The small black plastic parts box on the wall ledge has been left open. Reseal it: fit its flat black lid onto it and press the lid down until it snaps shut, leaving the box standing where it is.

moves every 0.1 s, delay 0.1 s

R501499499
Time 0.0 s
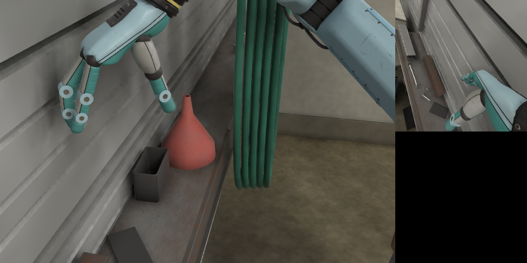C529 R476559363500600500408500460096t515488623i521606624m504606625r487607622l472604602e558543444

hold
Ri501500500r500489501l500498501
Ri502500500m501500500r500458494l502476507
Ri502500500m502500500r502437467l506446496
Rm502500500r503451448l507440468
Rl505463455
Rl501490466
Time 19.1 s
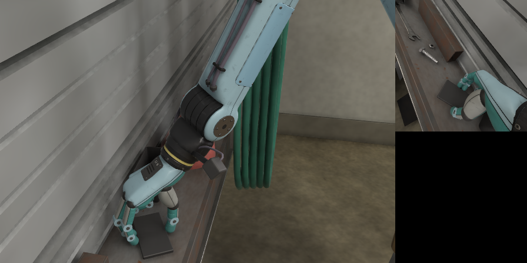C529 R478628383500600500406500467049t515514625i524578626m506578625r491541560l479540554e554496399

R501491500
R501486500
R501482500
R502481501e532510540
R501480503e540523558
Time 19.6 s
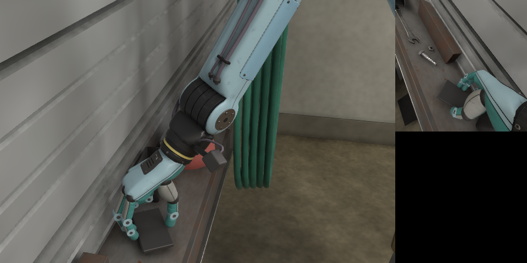C529 R479624384500600500406500467049t515513625i524578626m506578625r491541560l479540554e558495402

R502478505e542529561
R501474508500501502500e538521544
R502468513500505504500e535502515
R503463519499510506500e533482488
R505462527499514508500
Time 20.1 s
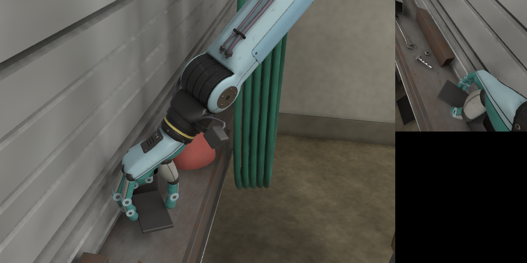C529 R479616386500600500405500468049t515513625i524578626m506578625r491541560l479540554e574502420

R506467534499516509500e514455438
R507474540499517510500e500455427
R507479543499517511500e493464432
R507483548499518512500e493479454
R506488549500518511500
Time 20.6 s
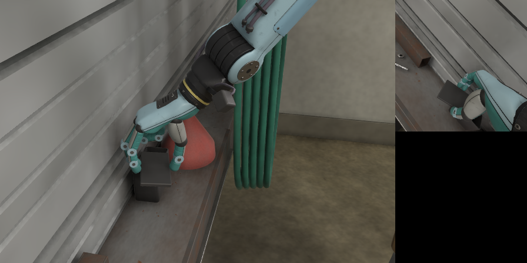C529 R480602401486599500401486491049t515513625i524578626m506578625r491541560l479540554e580486398

R506494544500516509500
R505498535500513507500
R504500525500509506500
R504501517500506504500
R502501510
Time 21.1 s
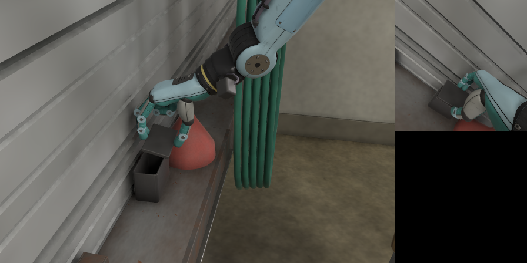C529 R482599418474596503404474512049t515513625i524578626m506578625r491541560l479540554e578484392

R502500505501502501500
Rt502506499
hold
hold
R500499499
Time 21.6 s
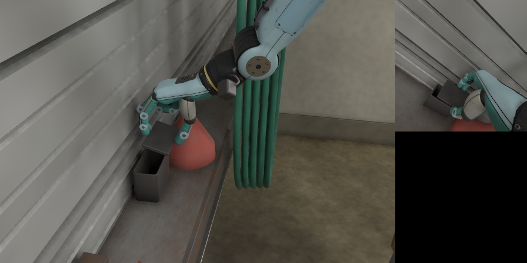C529 R482600421471596505406471516049t516514624i524578626m506578625r491541560l479540554e577484392

R499502497
R498507495t499505500
R498516492
R497523491
R498522492
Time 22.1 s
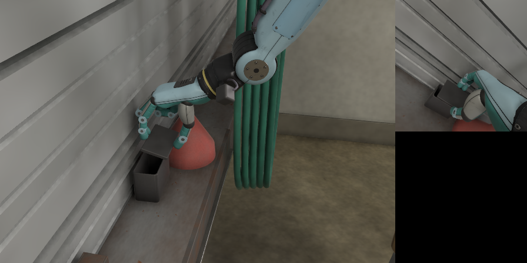C529 R481602420471596505406471516049t515513624i524578626m506578625r491541560l479540554e575485393

R499516496
R500510498
R501506499
R501503499
R501501500
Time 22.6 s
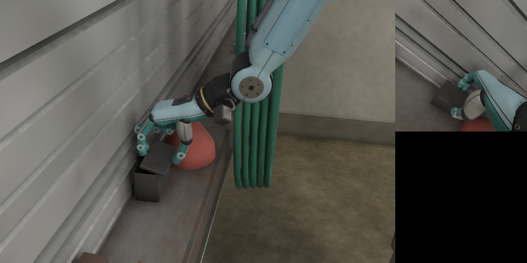C529 R481610418471596505406471516049t515513624i524577626m506578625r491541560l479540554e569488396

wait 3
R501499499t500503500i500499500m500499500
Rt500501500i500499500m500499500
Rt500499500i500501500m500501500
hold
Rt500499500i500502500m500502500
Rt500499500m500502500
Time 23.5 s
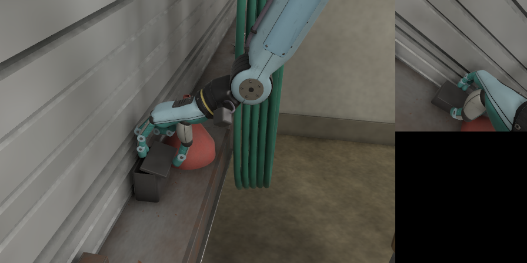C529 R481610418471596505406471516052t515512624i524579626m506579626r491541560l479540554e569488397

Rt500496500i500504500m500504500
Rt500497500i500504500m500504500r500500501l500500501
Rt500499500r500500502l500499502
Rt500501500r500498503l500498503
Rr500499503
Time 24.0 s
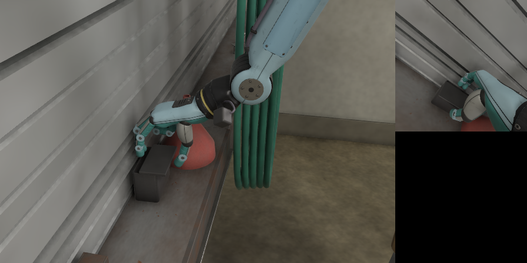C529 R481610418471596505406471516059t515509624i524583626m507583625r491541561l479540556e569488397

Rl500500502
Rr500500502
Rl500500502
Rr499500502
Rr499501501
R501499500500499501500t500502500i500499500m500498500
R503499499501499506500t500505500i500495500m500495500
R505499499502500511500m500495500
